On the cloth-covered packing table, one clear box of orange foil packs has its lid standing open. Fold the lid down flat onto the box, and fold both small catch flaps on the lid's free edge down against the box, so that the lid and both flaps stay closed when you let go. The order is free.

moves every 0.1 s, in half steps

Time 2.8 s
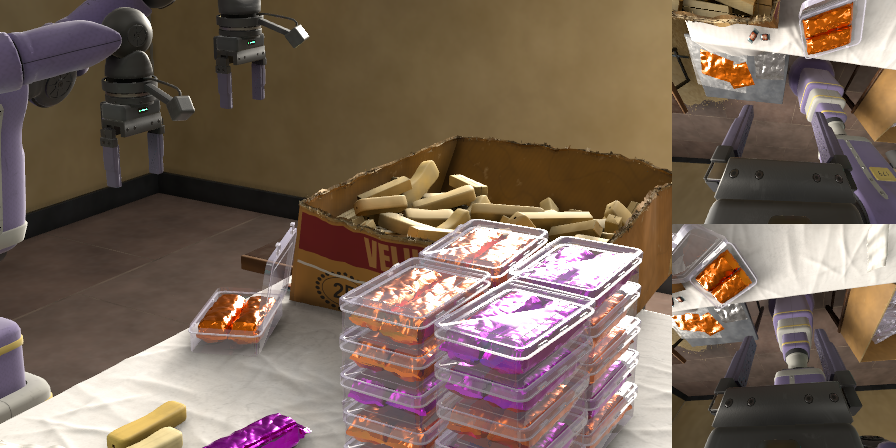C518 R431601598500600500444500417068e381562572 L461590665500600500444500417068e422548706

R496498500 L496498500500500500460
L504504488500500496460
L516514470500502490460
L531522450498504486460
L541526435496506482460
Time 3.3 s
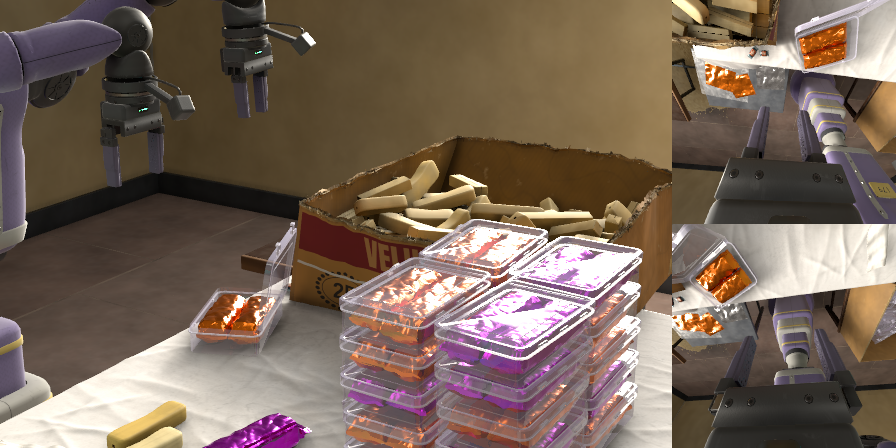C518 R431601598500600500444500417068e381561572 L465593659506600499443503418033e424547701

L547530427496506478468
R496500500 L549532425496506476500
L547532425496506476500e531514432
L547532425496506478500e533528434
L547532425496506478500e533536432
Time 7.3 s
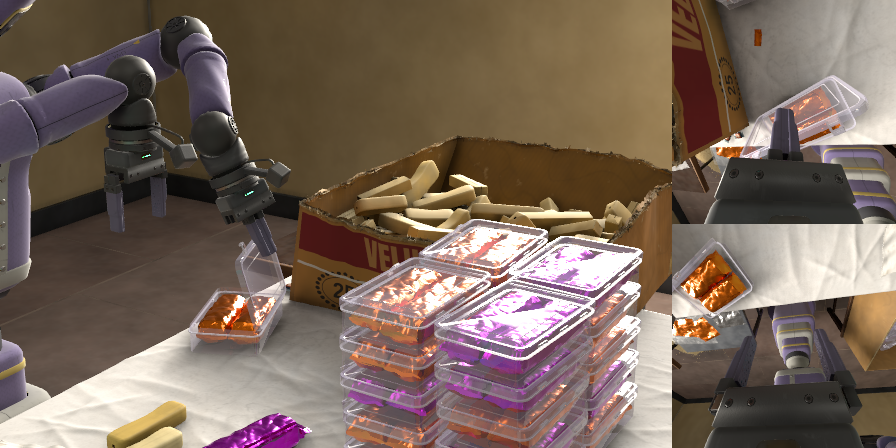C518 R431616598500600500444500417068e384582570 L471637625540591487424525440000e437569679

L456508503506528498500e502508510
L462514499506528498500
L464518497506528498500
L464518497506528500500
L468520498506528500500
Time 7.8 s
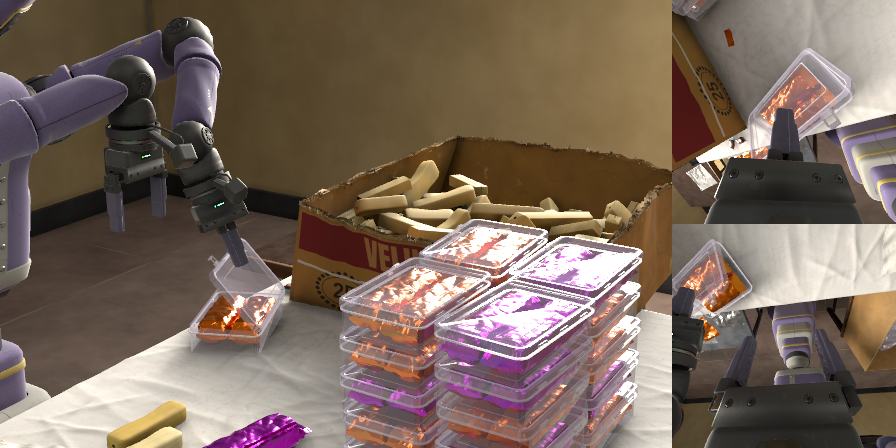C518 R431616598500600500444500417068e384582570 L462641625538591483413529461000e437570682

L472524498506528498500
L472526496506528498500
L472526496506528498500
L474532496506532498500
L476536496506534498500
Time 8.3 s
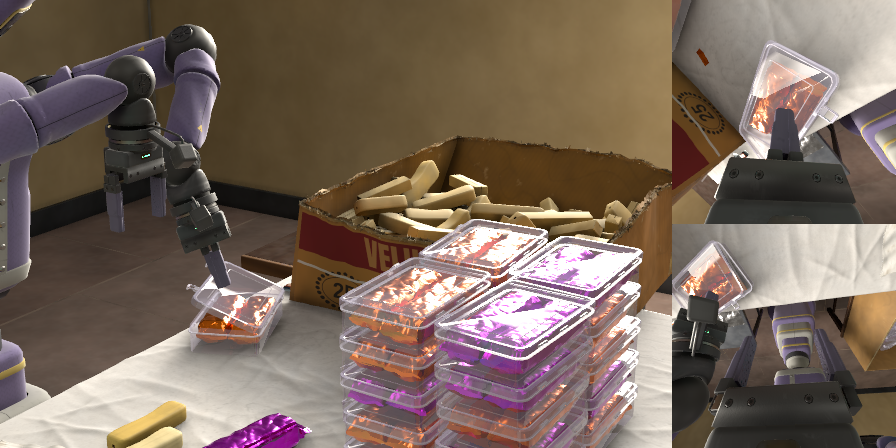C518 R431616598500600500444500417068e384582570 L455650624533591477406532491000e438572680

L482534494506532498500
L486530496506526498500
L488526498504518498500
L490520496502510498500
L488498492
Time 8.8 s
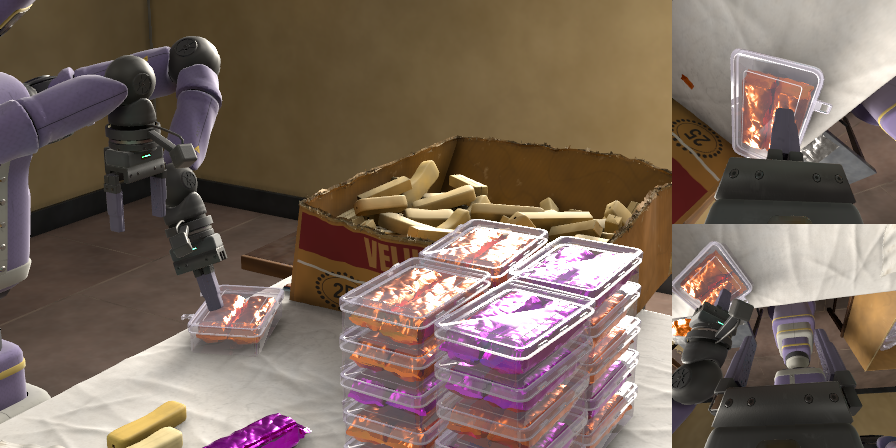C518 R431616598500600500444500417068e384582570 L452657623530592475406534510000e440576677

L482478488500500500540
L478478482500500500540e500498492
L478484482500500500540e504510496
L486492490500500500540
L492496498500500500540
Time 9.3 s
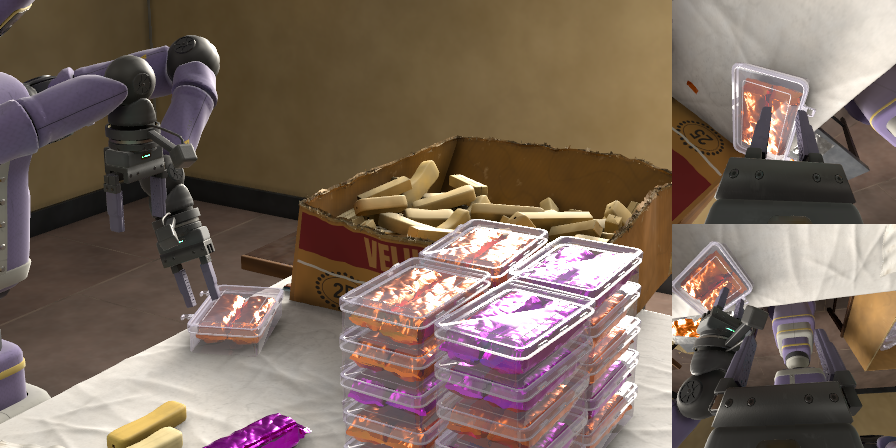C518 R431616598500600500444500417068e384582570 L448653619530592475406534510035e440576676

L496498500500500500528
hold
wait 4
L494498500
hold
hold
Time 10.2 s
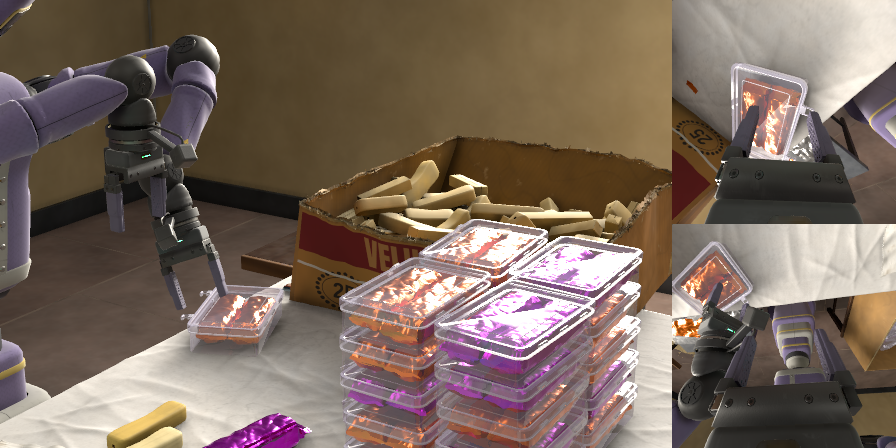C518 R431616598500600500444500417068e384582570 L448653619530592475406534510056e440575675

L496500500
L494510498
L492522498498502500500
L494528498
L496528500
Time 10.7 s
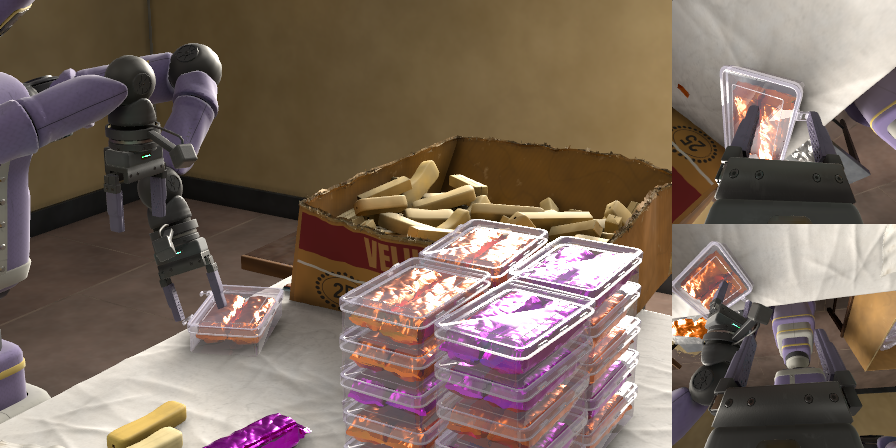C518 R431616598500600500444500417068e384582570 L447657619530592474406534511056e441578674

L498522500
L498516502500500500482
L498508502
hold
L494510502
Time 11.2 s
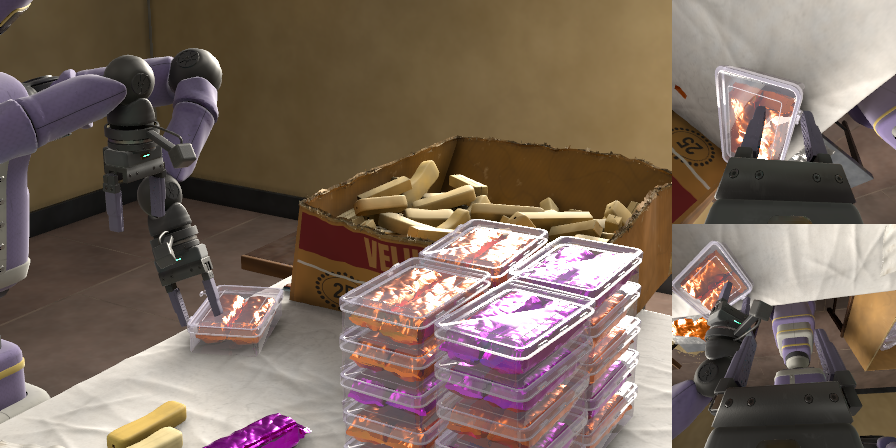C518 R430616598500600500444500417068e384582570 L447659619531591474407535511041e441580673

hold
hold
L498508500500498504515
L496498504
L498484510
L503464536
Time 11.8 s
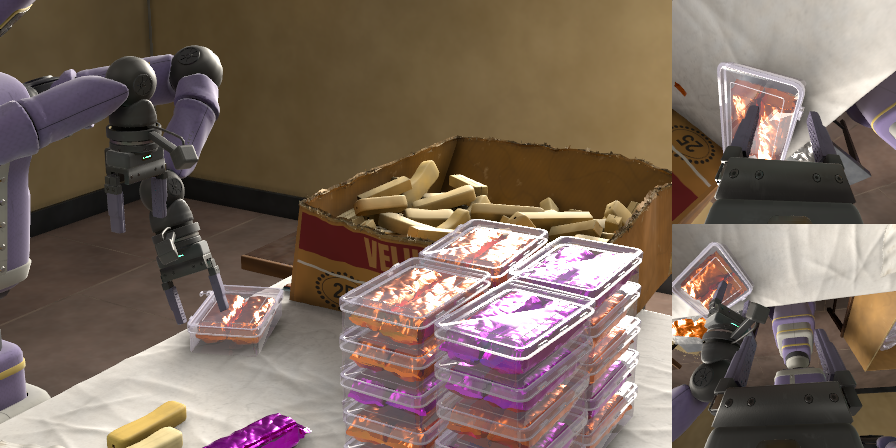C518 R431616597500600500444500417068e384582570 L448657620530592474406533510056e441579675

L507452564502500500500
L511464584
L513484590
L509508570500500500500e479524578
L505524544e491528538
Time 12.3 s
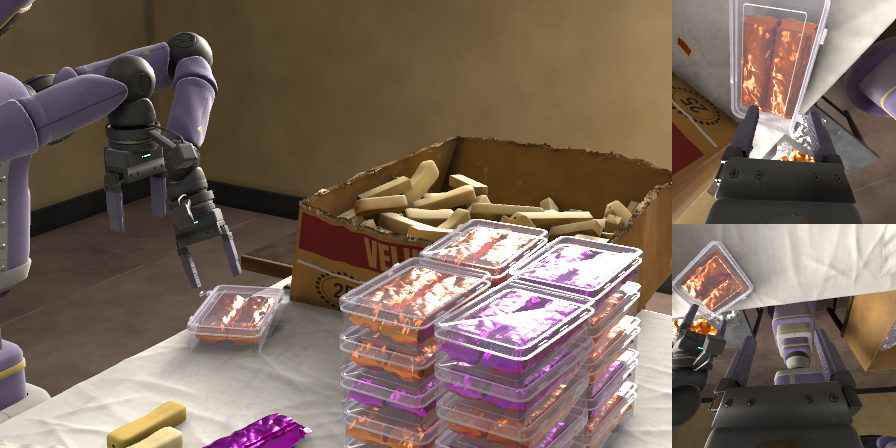C518 R430616598500600500444500417068e384582570 L451652639530592474406533510056e435578698

L502534522e504522504
L498536506e510520490
L496530500e510518486
L496518500500500500482e508506486
L498508502e504502492
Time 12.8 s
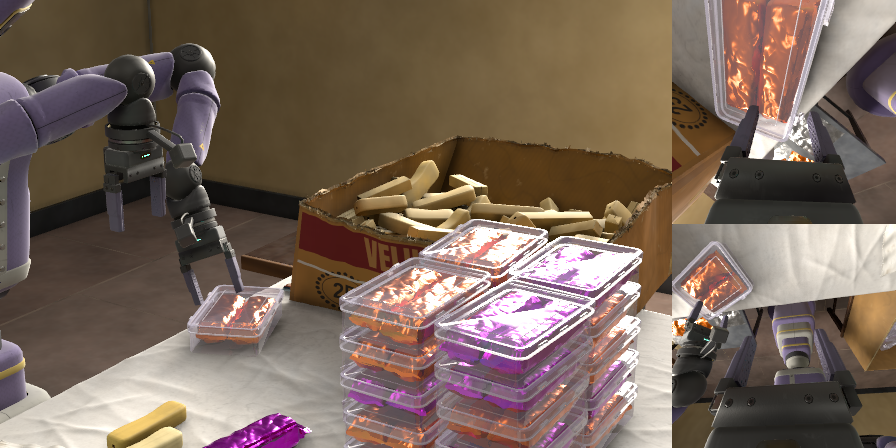C518 R430616598500600500444500417068e384582570 L451660642530592474406534510057e436582699

hold
L494508502
hold
hold
hold
L498502500500500504526
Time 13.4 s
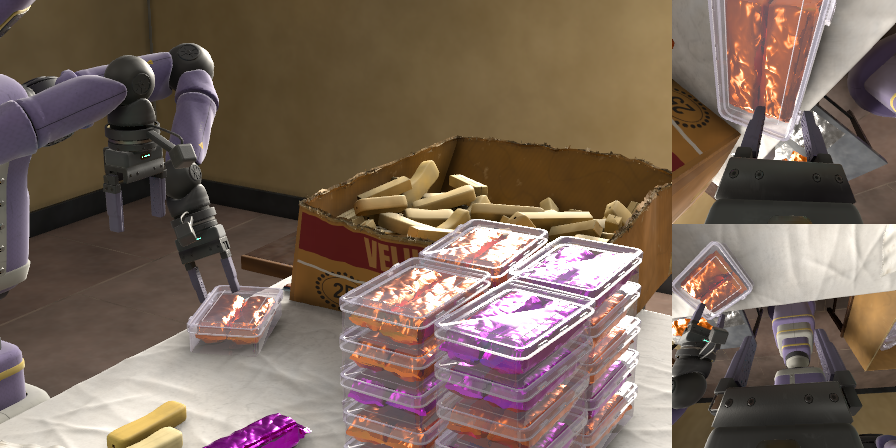C518 R430616598500600500444500417068e384583570 L452659642531591474407535510042e436582699

L496492502
L492464506
L482434514500498500500
L472416520
L468412524
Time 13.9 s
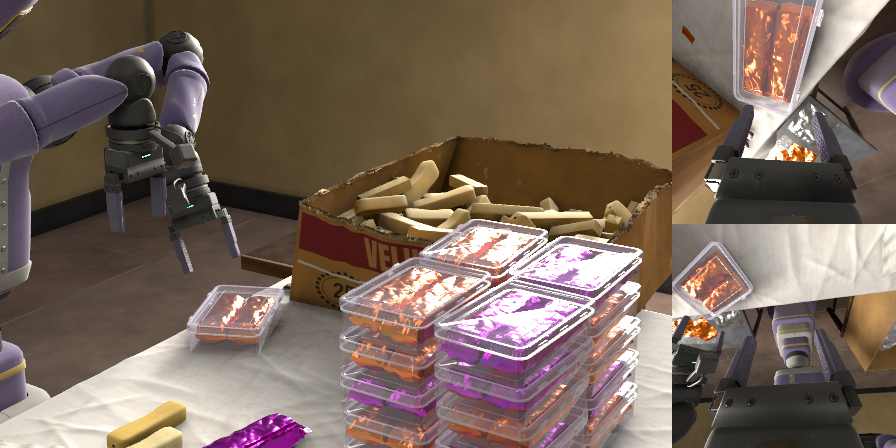C518 R430616598500600500444500417068e384583570 L448645645530592474406534510068e430578707

L472426522e465506548
L478446516e478514534
L488470508e492508514
L494488504
hold
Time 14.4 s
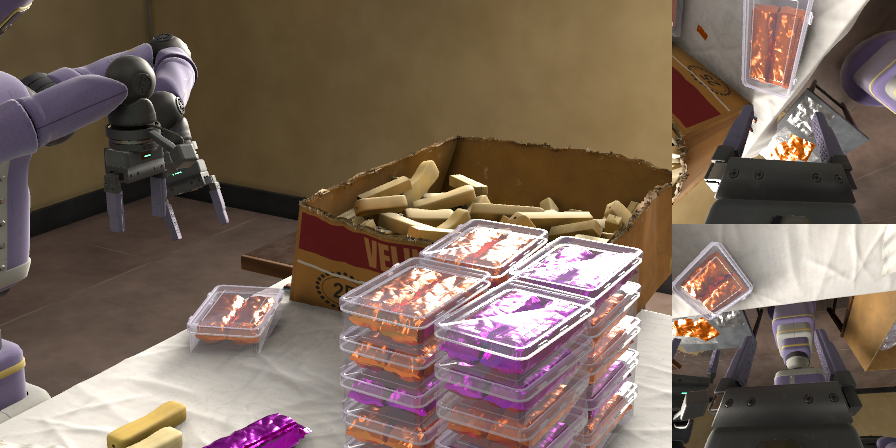C518 R431616598500600500444500417068e384582570 L445635648530592474406534510068e424581715

hold
hold
hold
hold
hold
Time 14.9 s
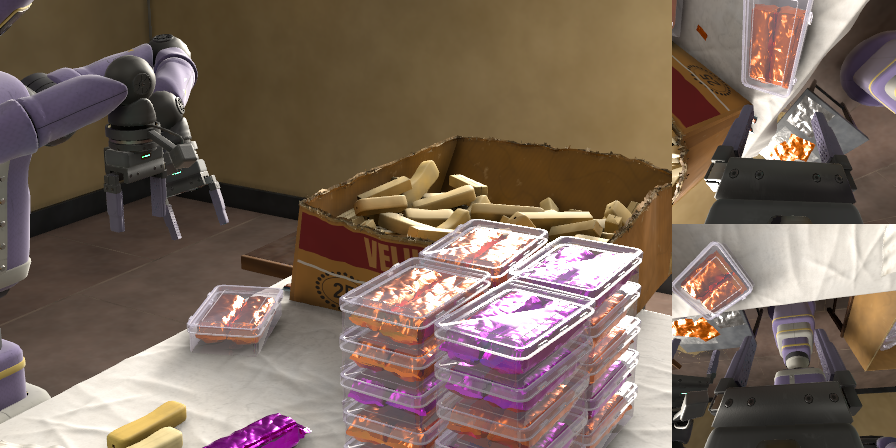C518 R431616598500600500444500417068e384582570 L445635648530592474406534510068e424581715

hold
hold
hold
hold
hold
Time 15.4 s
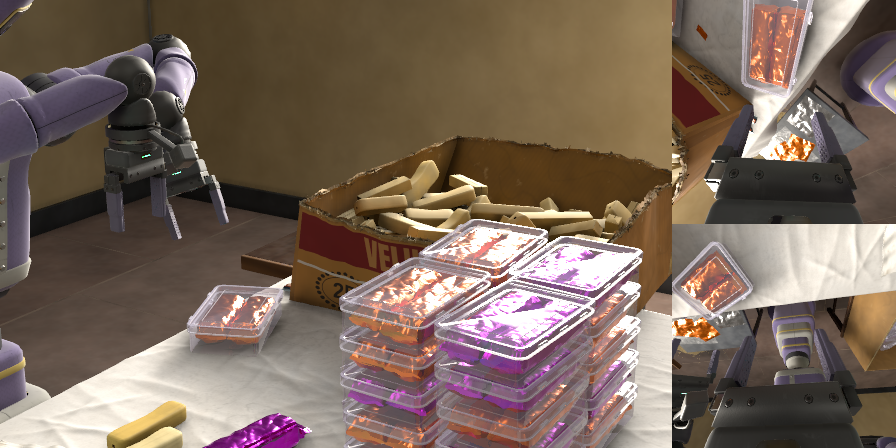C518 R431616598500600500444500417068e384582570 L445635648530592474406534510068e424581715

done
